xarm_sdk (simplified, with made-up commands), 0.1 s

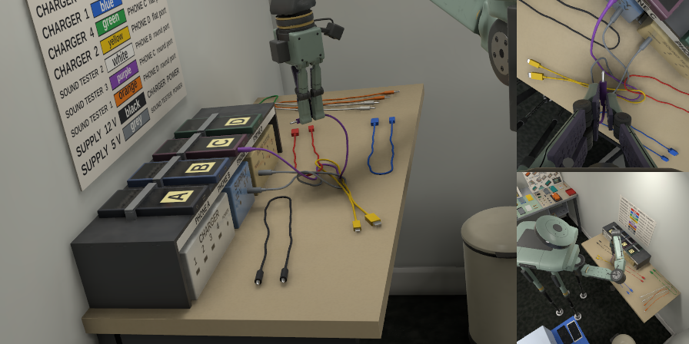R 490 265 959, -1 0 -100, 100 -10 -1, 7. Base. Camera -564 892 1360, 83 -40 -38, -49 -86 -17
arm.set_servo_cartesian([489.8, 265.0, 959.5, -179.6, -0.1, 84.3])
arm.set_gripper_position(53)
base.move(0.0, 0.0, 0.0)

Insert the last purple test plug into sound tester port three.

arm.set_servo_cartesian([530.6, 235.5, 953.2, -180.1, 0.2, 72.7])
arm.set_gripper_position(3)
